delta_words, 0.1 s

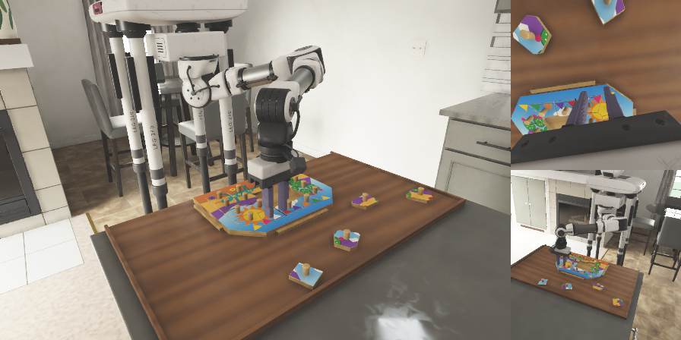R 32 364 616, 0 100 1, -78 0 -63, 29. Base. Camera 1358, -1 40 91, 100 4 0

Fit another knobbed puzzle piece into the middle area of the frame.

R right 22 down 1 near 66 ccw 15 B500500500
